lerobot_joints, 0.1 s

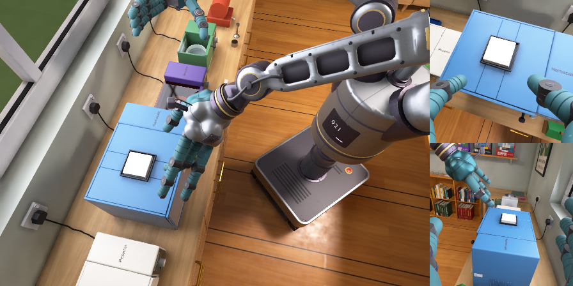R joints 60 31 7 88 64 89 -50, 647 -539 541, 63 77 -7, 77 -62 10, 202, tips 0 -119 232, 37 116 235, 0 116 235, -37 116 235. L joints -25 42 4 95 -64 20 140, 846 -201 446, 59 -30 -75, -46 -89 -1, 105, tips 0 60 231, 37 -165 206, 0 -73 235, -37 -165 206. Torso joints 222. Camera 930 169 1159, -25 -37 -89, -84 54 1
{"right_j1.pos": 60.3, "right_j2.pos": 30.9, "right_j3.pos": 7.1, "right_j4.pos": 88.1, "right_j5.pos": 64.2, "right_j6.pos": 89.2, "right_j7.pos": -49.9, "right_grip.pos": 100, "right_thumb_x.pos": 0.0, "right_thumb_y.pos": -119.0, "right_thumb_z.pos": 232.1, "right_index_x.pos": 36.8, "right_index_y.pos": 116.3, "right_index_z.pos": 234.7, "right_middle_x.pos": 0.0, "right_middle_y.pos": 116.3, "right_middle_z.pos": 234.7, "right_ring_x.pos": -36.8, "right_ring_y.pos": 116.3, "right_ring_z.pos": 234.7, "left_j1.pos": -25.2, "left_j2.pos": 41.8, "left_j3.pos": 4.1, "left_j4.pos": 95.0, "left_j5.pos": -63.5, "left_j6.pos": 19.5, "left_j7.pos": 140.0, "left_grip.pos": 52, "left_thumb_x.pos": 0.0, "left_thumb_y.pos": 60.1, "left_thumb_z.pos": 231.4, "left_index_x.pos": 36.8, "left_index_y.pos": -164.6, "left_index_z.pos": 206.3, "left_middle_x.pos": 0.0, "left_middle_y.pos": -73.0, "left_middle_z.pos": 234.9, "left_ring_x.pos": -36.8, "left_ring_y.pos": -164.6, "left_ring_z.pos": 206.3, "t1.pos": 221.9}

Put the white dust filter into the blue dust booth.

{"done": true}
